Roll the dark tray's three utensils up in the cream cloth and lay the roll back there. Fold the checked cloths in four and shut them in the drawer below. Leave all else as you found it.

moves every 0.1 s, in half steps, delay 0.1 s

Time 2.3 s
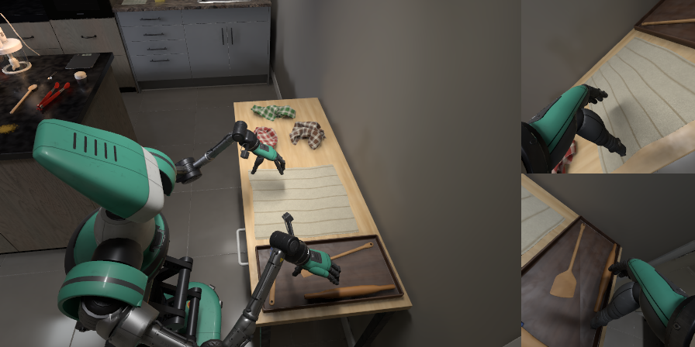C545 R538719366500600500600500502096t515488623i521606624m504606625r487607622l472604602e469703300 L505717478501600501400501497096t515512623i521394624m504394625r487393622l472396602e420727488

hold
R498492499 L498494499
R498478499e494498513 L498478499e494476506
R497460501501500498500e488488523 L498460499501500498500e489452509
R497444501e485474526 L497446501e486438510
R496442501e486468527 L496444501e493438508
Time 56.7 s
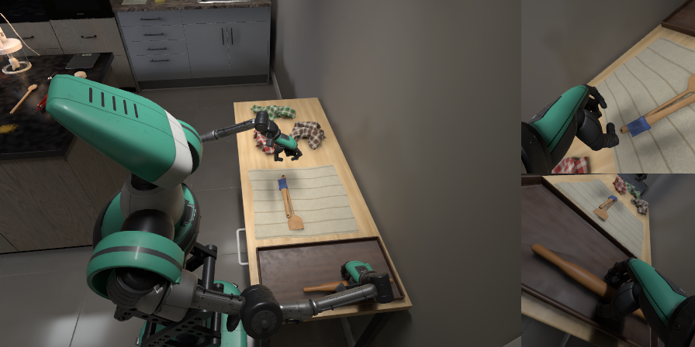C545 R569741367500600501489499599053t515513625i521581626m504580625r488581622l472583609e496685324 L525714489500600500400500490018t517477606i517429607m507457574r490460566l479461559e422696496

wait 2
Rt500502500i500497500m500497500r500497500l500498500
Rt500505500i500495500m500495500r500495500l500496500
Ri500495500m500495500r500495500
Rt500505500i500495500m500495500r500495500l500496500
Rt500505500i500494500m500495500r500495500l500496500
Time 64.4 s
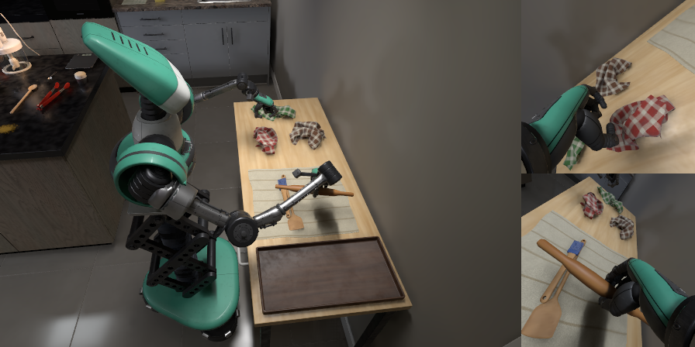C545 R549718451499600499509501600023t515526624i520564625m504565625r488565621l472561609e481692388 L504714566500600500401500484018t517477606i517429607m507457574r490460566l479461559e401696567

R486500512497532503500
R486500512497532503500
R488500512497532501500
R486502512497530501500
R486504512497530503500
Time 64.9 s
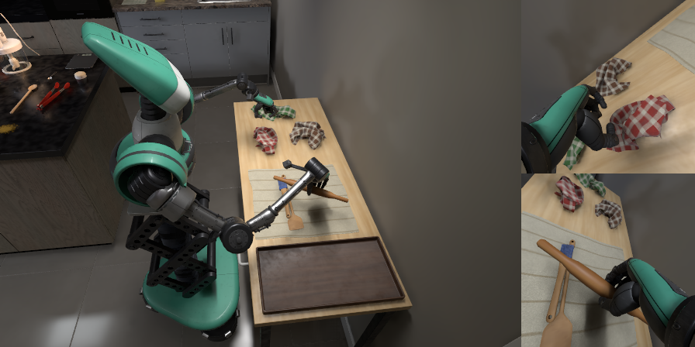C545 R546719454497600497536504593023t515526624i520564625m504565625r488564621l472561609e477697386 L504714567500600500401500484018t517477606i517429607m507457574r490460566l479461559e401696567

R489504510497530503500
R488504512497532501500
R486504512497532501500
R487504510497530501500
R489506510497530503500
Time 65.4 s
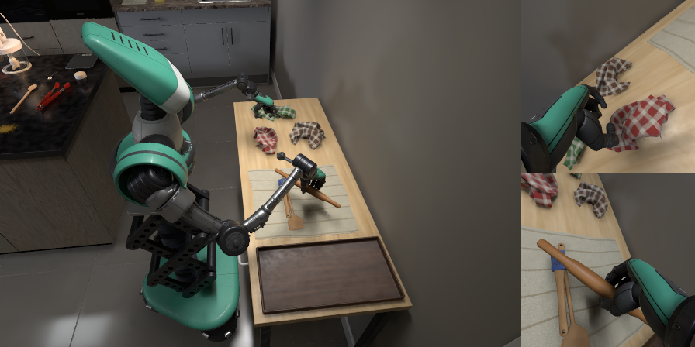C545 R542720457494600496560507579023t515526624i520564625m504565625r488564621l472561609e474700386 L504714567500600500401500484018t517477606i517429607m507457574r490460566l479461559e401696567

R489506510497530503500
R489506510497532501500
R489508510497532501500
R489508510497530503500
R489508510497530503500
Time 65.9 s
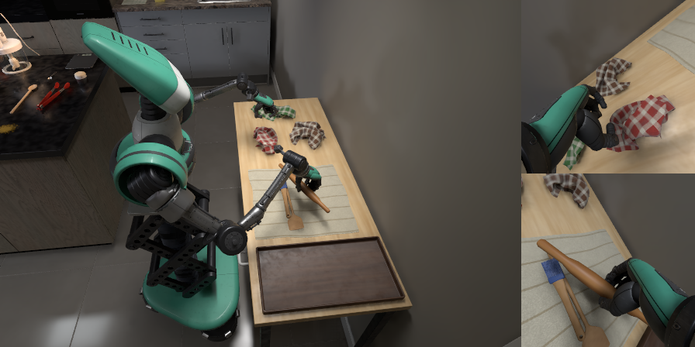C545 R539722459491599495580510559023t515526624i520564625m504565625r488564621l472561609e472703388 L504714567500600500401500484018t517477606i517429607m507457574r490460566l479461559e401696567

R490510509497530501500
R489510510497530501500
R489510510497530503500
R489512510497530503500e502500512
R490520509497526503500t500521494e506494501
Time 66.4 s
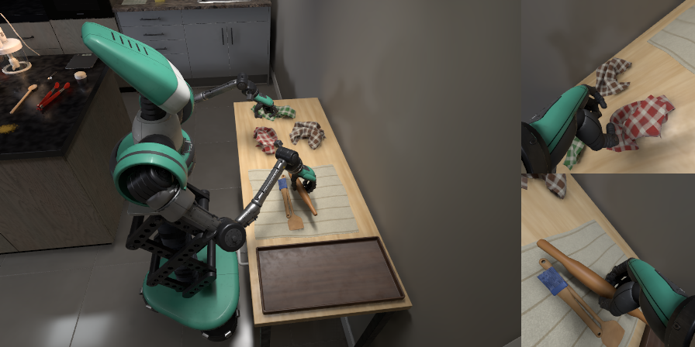C545 R536725462488599496593513535023t515526624i520564625m504565625r488564621l472561609e471705393 L504714567500600500401500484018t517477606i517429607m507457574r490460566l479461559e401696567

R490528509498522504500e502498501
R490538509498520504500e495506507
R490544509498518504500e493506506
R492540508499514502500e498502499
R496528505501510503500e502498496
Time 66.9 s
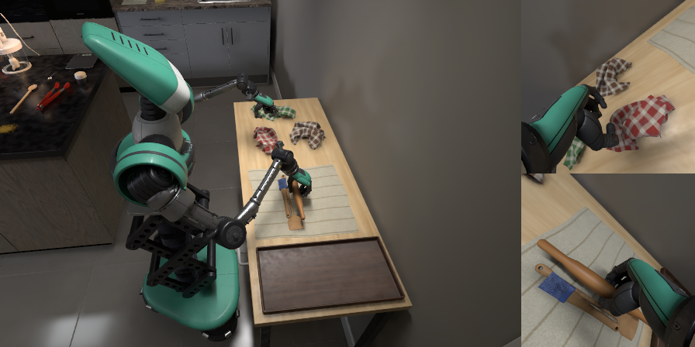C545 R534733464484599497597517516023t515526624i520564625m504565625r488564621l472561609e470706394 L504714567500600500401500484018t517477606i517429607m507457574r490460566l479461559e401696567

R497514501e502498496
R500502500500502500500
R500498500
hold
R498500499
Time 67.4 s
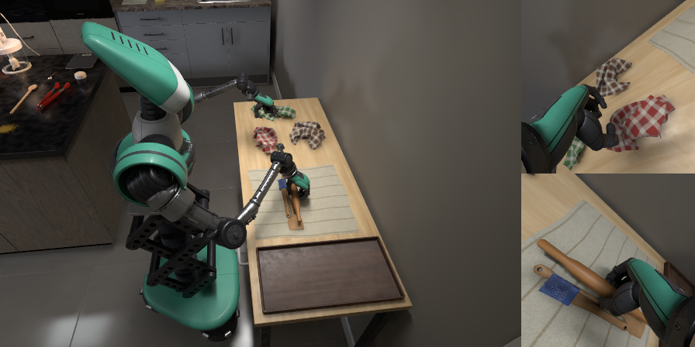C545 R533737465483599498598517511023t515526624i520564625m504565625r488564621l472561609e471705394 L504714566500600500401500484018t517477606i517429607m507457574r490460566l479461559e401696567

R498504499500498500500
R498508499500496500500
R498510499500496500500
R498510499502496501500
R496510498502496501500
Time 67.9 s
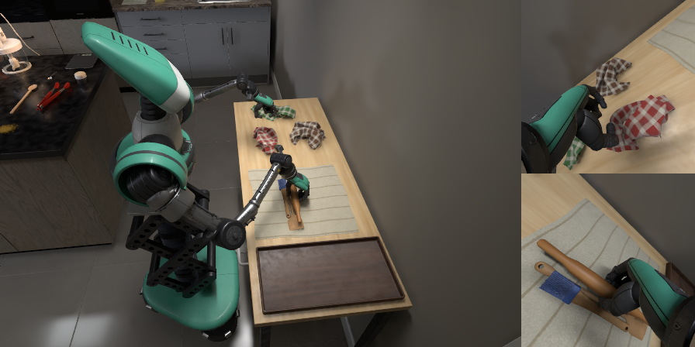C545 R533739465483599497598517513023t515526624i520564625m504565625r488564621l472561609e470706393 L504714567500600500401500484018t517477606i517429607m507457574r490460566l479461559e401696567

R497510497500494500500
R498510499
R498510499500496500500
hold
R500498500500500500500
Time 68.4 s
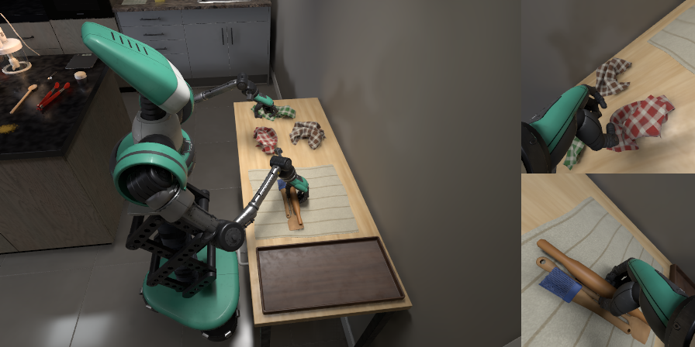C545 R532741465483598497597517517023t515526624i520564625m504565625r488564621l472561609e469706392 L504714567500600500401500484018t517477606i517429607m507457574r490460566l479461559e401696567

R500498500
hold
hold
hold
hold
Rt501519495i500489497m500496499
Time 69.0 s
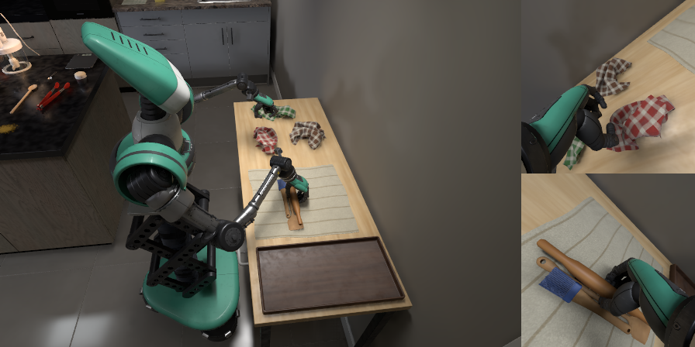C545 R532741465483598497597517517023t515526624i520564625m504565625r488564621l472561609e469706392 L504714567500600500401500484018t517477606i517429607m507457574r490460566l479461559e401696567

R501500498t500509498i500495499m500498499r500499500
Rt500499500i500501500m500501500r500501500l500501500
hold
Rt499499500i500502500m500502500r500502500l500502500
Rt500498500i500502500m500502500r500502500l500503500
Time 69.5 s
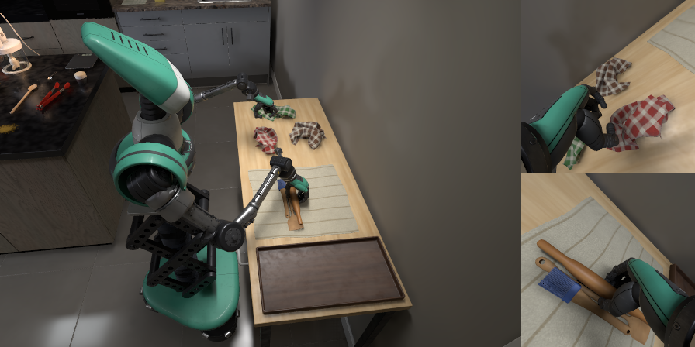C545 R532741464483598497597517517027t515525625i521566626m504566625r488566622l472562609e469706392 L504714567500600500401500484018t517477606i517429607m507457574r490460566l479461559e401696567

Rt500496500i500504500m500504500r500504500l500504500
Rt500492500i500508500m500507500r500508500l500511501
Rl500512500
Ri500504500l501510500
hold
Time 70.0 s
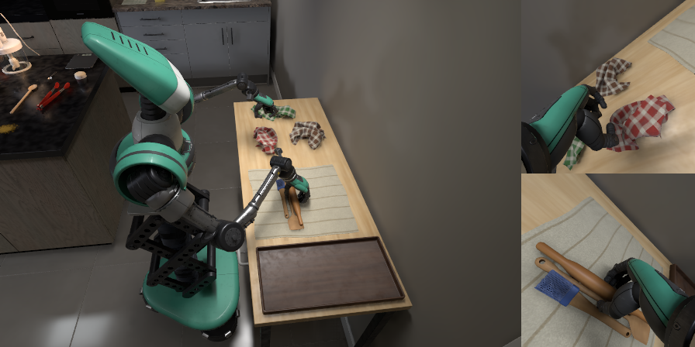C545 R532741464483598497597517517040t515519624i521575626m504573625r487574622l472574609e469706392 L504714567500600500401500484018t517477606i517429607m507457574r490460566l479461559e401696567

hold
hold
Rt500500499
Rt500501500
hold
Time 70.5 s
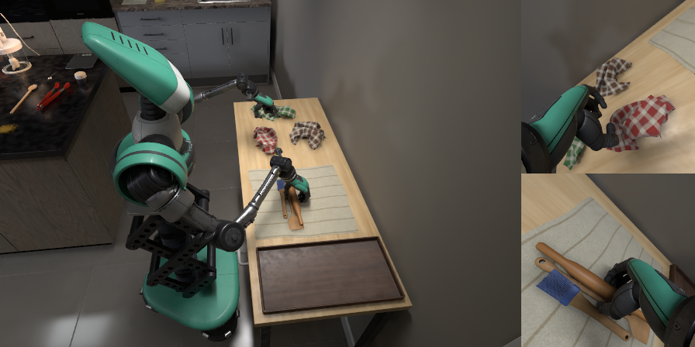C545 R532741464483598497597517517042t515517624i521575626m504574625r487575622l473577609e469706392 L504714567500600500401500484018t517477606i517429607m507457574r490460566l479461559e401696567

Rt500502501
Rt500501500
Rt500501500
hold
hold
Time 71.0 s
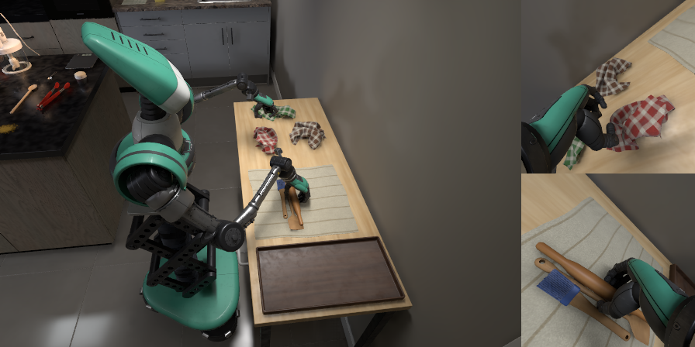C545 R532741464483598497597517517040t515519624i521575626m504574625r487575622l473577609e469706392 L504714567500600500401500484018t517477606i517429607m507457574r490460566l479461559e401696567

Lt500501501i500499502m499500501
Lt501505509i499492511m499499512r500500503l500500501
Lt502518517i501479517m498487534r499499525l501502514
Lt500528516i501473514m498456547r497474550l499490538
Lt500529508i504477506m498442538r496443551l494458547
Lt498518501i504489501m500457519r498441531l492438530
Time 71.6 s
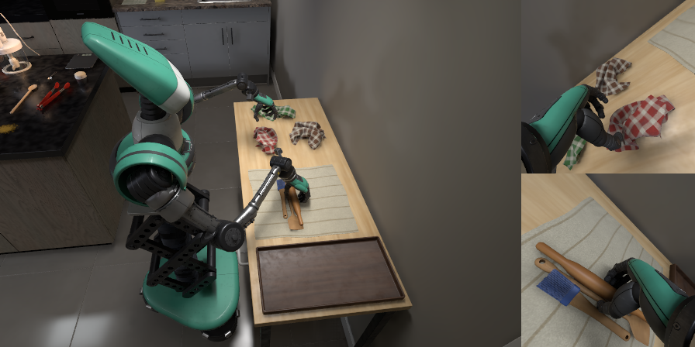C545 R532741464483598497597517517040t515519624i521575626m504574625r487575622l473577609e469706392 L504714567500600500401500484064t518498624i517404625m504433617r489451605l479461586e401696567

Lt498508499i503495500m500477502r500456507l494448508
Lt498504499i502496499m500489499r501484498l499473495
Li501497499m500492499r500491498l501491496
Lm500495500r500496499l500494497
hold
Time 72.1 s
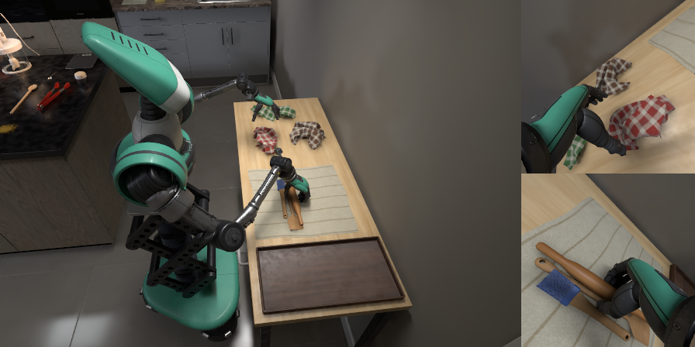C545 R532741464483598497597517517040t515519624i521575626m504574625r487575622l473577609e469706392 L504714567500600500401500484096t515512623i521394624m504395625r487395622l473400605e401696567

hold
hold
hold
hold
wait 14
R498488499t500499500m500501500r500501500l500501500 L497500492500504500500t500495501i500503501m500502500r500501500l500501501
